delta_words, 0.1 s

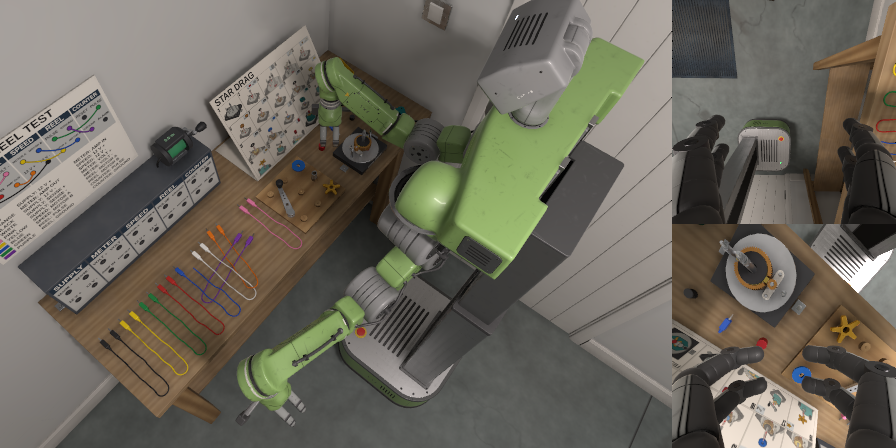R 31 1177 931, 1 100 0, 1 0 -100, 37, tips 19 -27 131, 18 26 130, -18 26 130, -18 -26 130. L -95 1157 166, 0 100 1, -79 -1 62, 126, tips 18 74 147, 18 -74 147, -18 -74 147, -18 74 147. Base. Camera 1309, 4 88 47, 100 -4 0

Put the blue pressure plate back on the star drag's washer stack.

R left 44 down 24 near 18 cw 18 open 1t500500500i500501501m500500500r500500501 L right 0 B500500500
